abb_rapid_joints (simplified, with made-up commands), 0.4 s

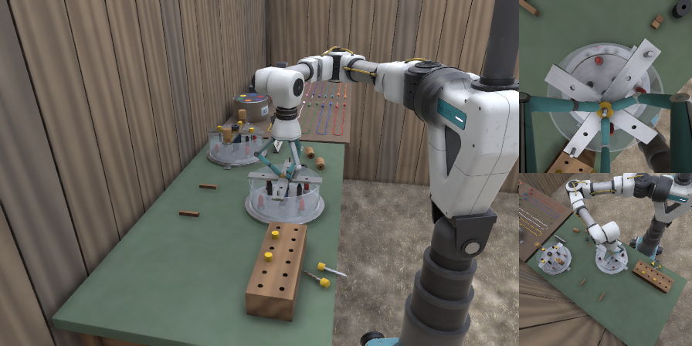R joints 89 72 -84 123 -91 92 60, 394 -265 83, 1 0 -100, -99 16 -1, 22, tips 0 -17 165, 16 8 166, -16 9 166. Torso joints 306. Base. Camera 489 738 625, -2 -89 -45, -100 3 -2
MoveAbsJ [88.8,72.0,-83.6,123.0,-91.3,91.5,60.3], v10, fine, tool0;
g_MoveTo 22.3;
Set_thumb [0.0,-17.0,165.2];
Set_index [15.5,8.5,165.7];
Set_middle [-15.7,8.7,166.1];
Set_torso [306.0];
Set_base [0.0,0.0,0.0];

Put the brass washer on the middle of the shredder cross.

MoveAbsJ [88.4,72.0,-83.7,122.8,-91.5,91.1,60.1], v10, fine, tool0;
g_MoveTo 7.6;
Set_thumb [0.0,-8.3,161.0];
Set_index [3.8,2.1,160.2];
Set_middle [-3.7,2.4,160.3];
